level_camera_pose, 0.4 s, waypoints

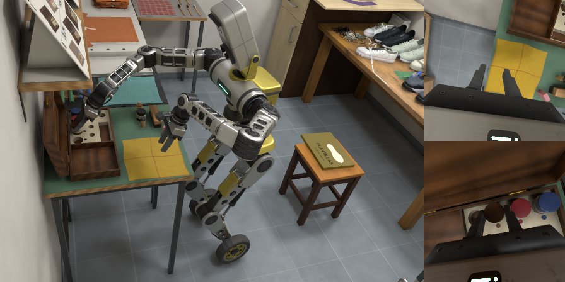R -425 1094 1288, -55 82 -17, -30 0 96, 41. L -45 980 1089, -36 93 -12, -30 0 95, 38. Base. Camera 1965, 9 65 76, 99 -14 0
R394774572445582483470500596041 L489745522464593488470500595038 B500500500

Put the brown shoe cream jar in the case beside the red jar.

R394777572445582483470500596035
